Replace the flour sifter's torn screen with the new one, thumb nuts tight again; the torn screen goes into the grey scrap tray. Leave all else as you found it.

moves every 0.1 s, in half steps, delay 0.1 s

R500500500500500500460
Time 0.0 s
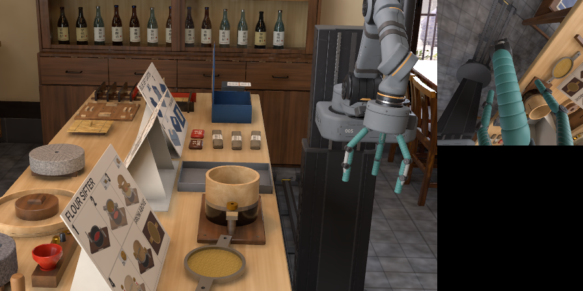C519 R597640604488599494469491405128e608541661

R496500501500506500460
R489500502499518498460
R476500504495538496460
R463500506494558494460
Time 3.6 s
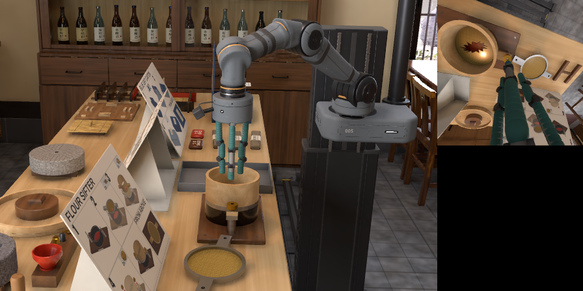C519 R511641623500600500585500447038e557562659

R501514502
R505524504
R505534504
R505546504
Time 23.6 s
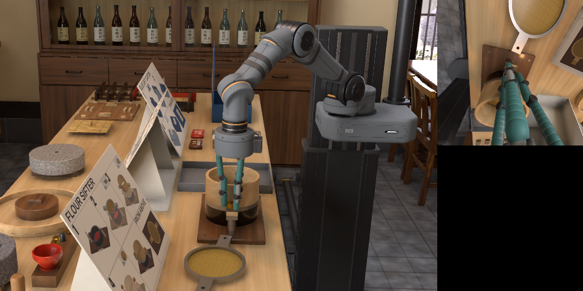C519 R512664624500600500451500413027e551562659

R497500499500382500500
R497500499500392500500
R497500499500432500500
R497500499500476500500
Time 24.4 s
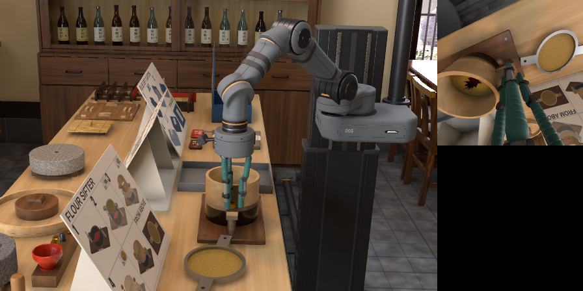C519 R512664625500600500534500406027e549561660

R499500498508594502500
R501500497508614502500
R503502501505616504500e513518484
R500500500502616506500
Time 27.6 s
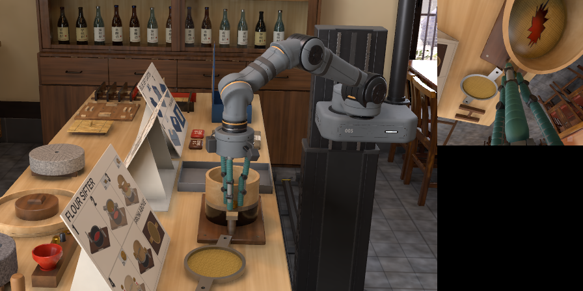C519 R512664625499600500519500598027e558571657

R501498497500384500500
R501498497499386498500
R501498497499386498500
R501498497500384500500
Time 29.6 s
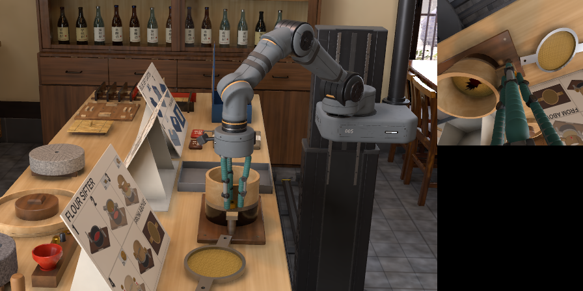C519 R512663624500600500531500405027e551562659

R500500500507598503508
R500502500509616503500
R500504500507618503500
R500502500503618505500
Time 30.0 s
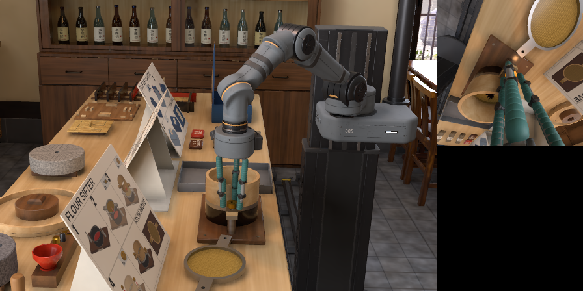C519 R512663624500600505464504407035e552564657

R501500502502616506500
R503500501499614506500
R500500500499616506500
R500500500498616504500e513512501
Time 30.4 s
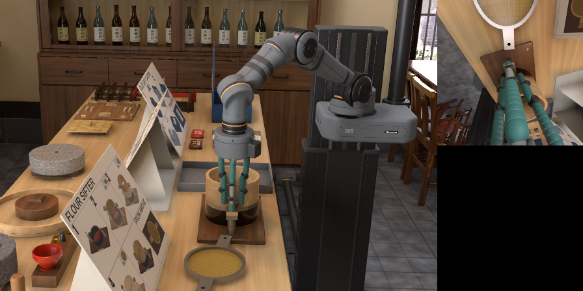C519 R512663624500600505405501467035e553566656

R500500500495602503487
R500500500494522502500
R498498501493434500500
R497498499494392499500
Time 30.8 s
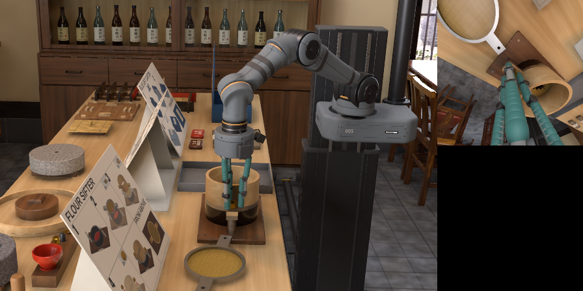C519 R512663625500600501400500507028e555567656

R499498498498384501500
R499498498501386502500
R499498498500386500492
R499498498500386500500
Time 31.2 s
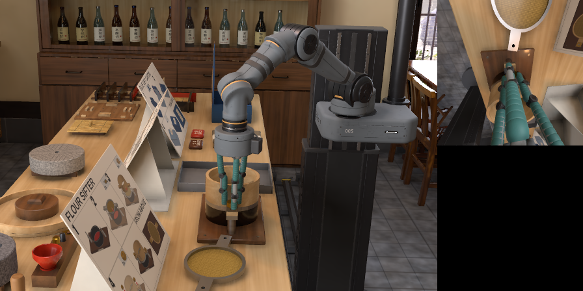C519 R512663625500600500429500429027e554564658

R500498500500388500500
R500496500498386501500
R500498500499394498500
R500498500499434498500
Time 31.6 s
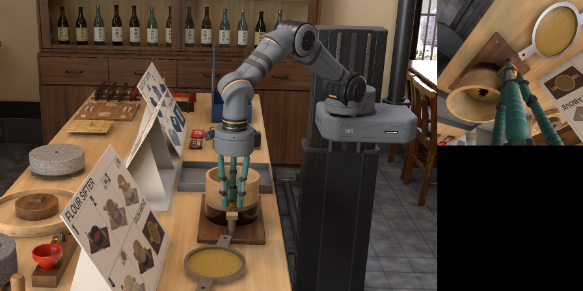C519 R512663625499600500507500400027e552562659

R500500500500478500500
hold
hold
R500494500
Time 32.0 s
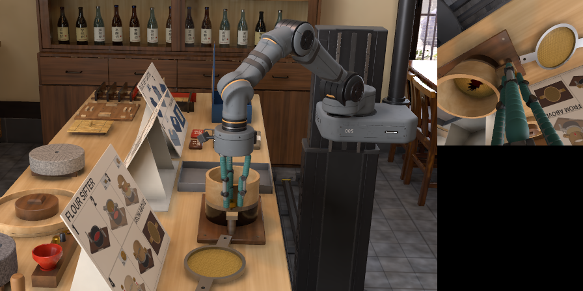C519 R512663624499600500525500403027e551562659

R502488499
R507480500
R516478499
R533480495
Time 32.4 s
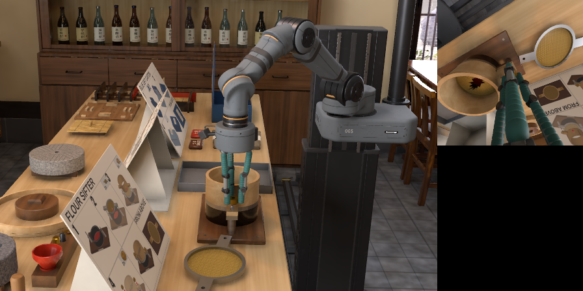C519 R513660624500600500525500403027e552560660

R548486492
R555506492e541490489
R552528491
R537552494502500499500
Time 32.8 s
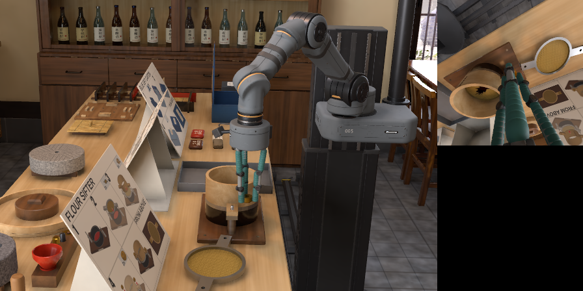C519 R523659623500600500525500403027e559557659

R519568497
R506574501
R503570501
R500556500
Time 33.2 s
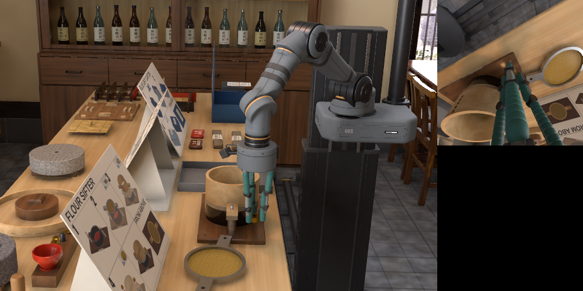C519 R527674622500600501525501403027e559562654

R500538500
R500522500
R500512500
R500504500
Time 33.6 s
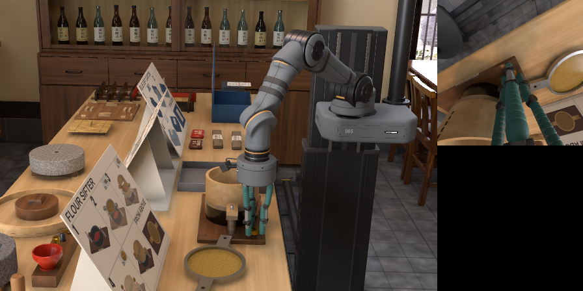C519 R527682622500600500525500403027e557567652

R500502500500500500511
hold
R500500500
hold
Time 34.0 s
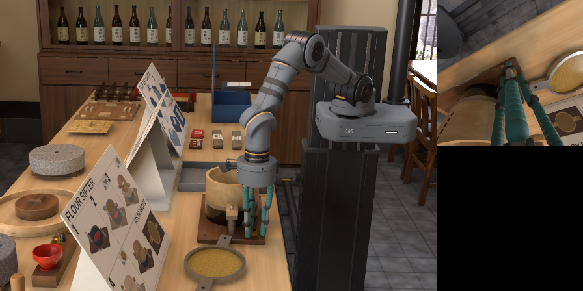C519 R527682622500600500525500403037e557568651

hold
hold
R500488500
R500472500
R500448500
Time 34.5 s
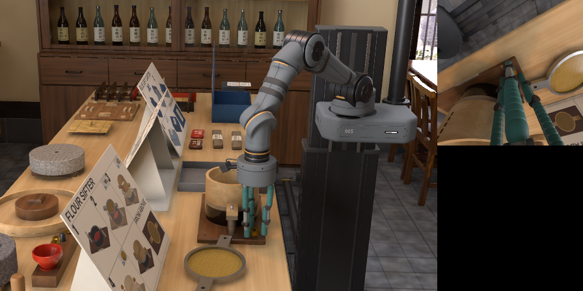C519 R527681622500600500525500403038e557567652

R500426500
R500406500
R501398502500502500500
R499402506500510500500
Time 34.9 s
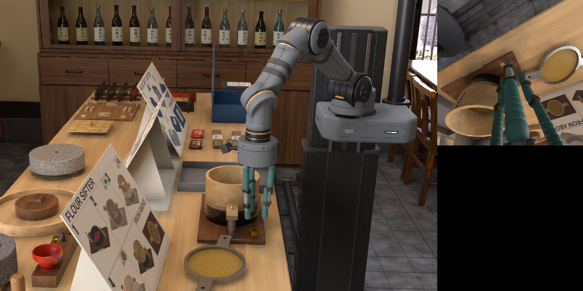C519 R527666622500600500525500403038e561558656

R497416509502524499500
R493440519502546499500
R492464527502568499500
R491484537501588497500
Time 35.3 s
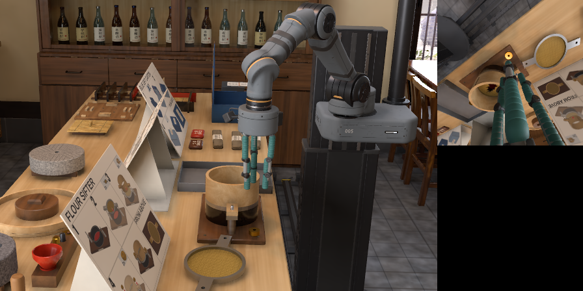C519 R526648624499600500506500400038e565550662

R490496543502602499500
R487504545502604499500
R489504544500606500500
R489502544500606500500e508498516
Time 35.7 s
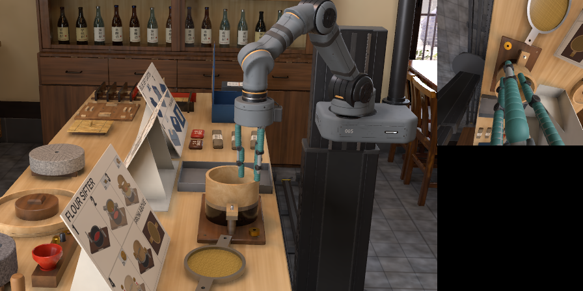C519 R524646633500600500439500421038e566548667

R489502544502606499500
R489502544503606501500
R487504545503606501500
R487502545500606500500
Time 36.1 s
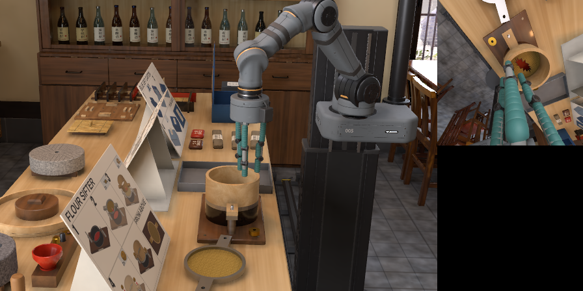C519 R522646643500600500401500490038e567547671

R490502546500606500500
R490502546502606499500
R489502544502606499500
R488502542502606499500
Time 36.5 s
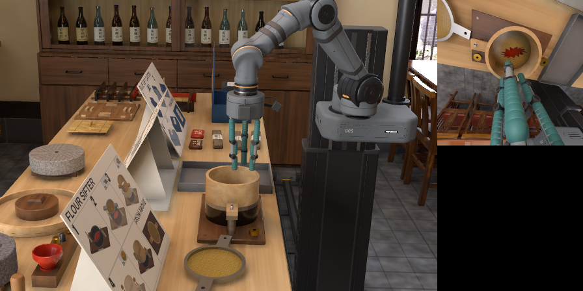C519 R520647653500600500424500565038e567547676

R489502544500606500500
R487502545501606502500
R487502545503606501500
R489502544502606499500
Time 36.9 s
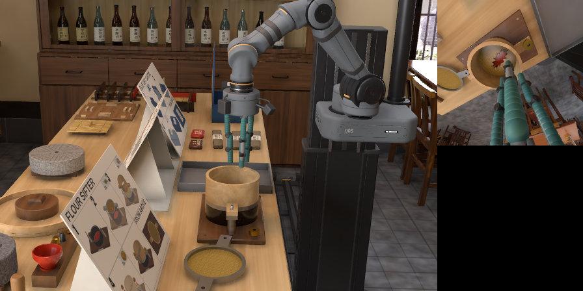C519 R517647662500600499493501600038e567547680

R489504544500608500500
R490502546500608500500
R490502546502606499500
R488502539502594499500
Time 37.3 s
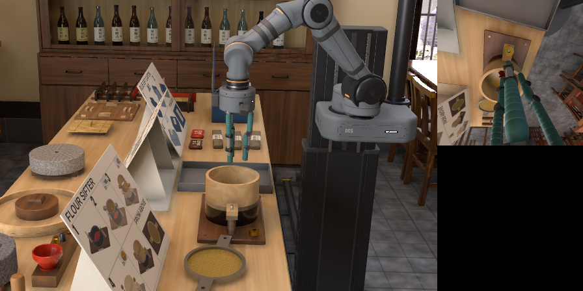C519 R515648672500600499568500573038e566547684

R489502534501580502500
R494502523501558502500e504506509
R497500514500536500500e502506506
R499500506502516499500e498502501
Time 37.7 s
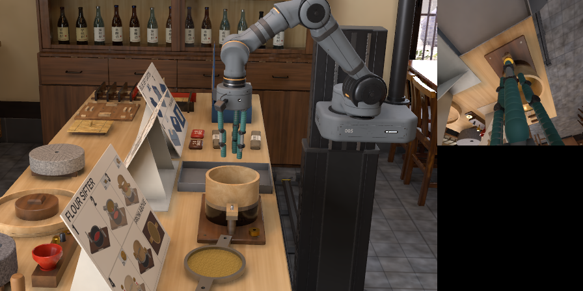C519 R513648680500600500597500522038e566548687

hold
R500502500500500500500
hold
hold
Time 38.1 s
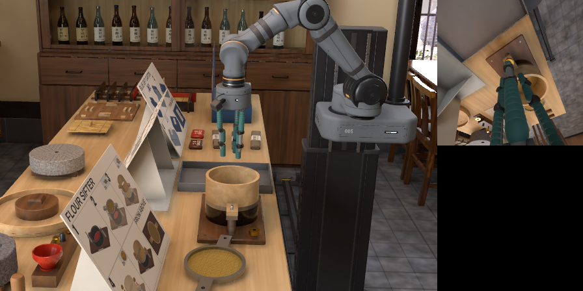C519 R513649680500600500599500515038e565548688

R500504500
R500512500
R501524502
R501534502
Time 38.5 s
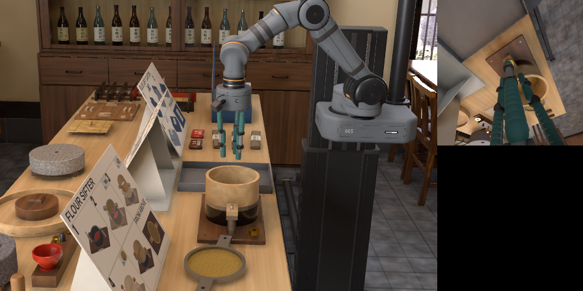C519 R513650681500600500599500515038e565549688

R500542500
R500546500501500502500
R501544502
R503538501
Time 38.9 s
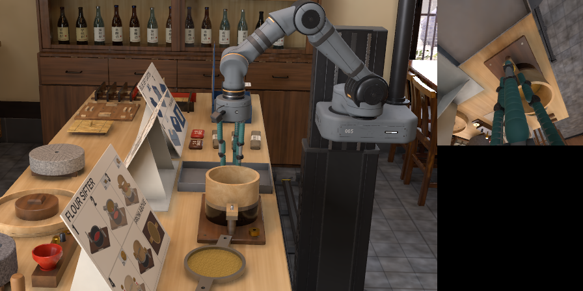C519 R513658681500600500599500515038e562552687

R500526500
R500516500500508500497
R500506500497542499500
R500502500493578500500
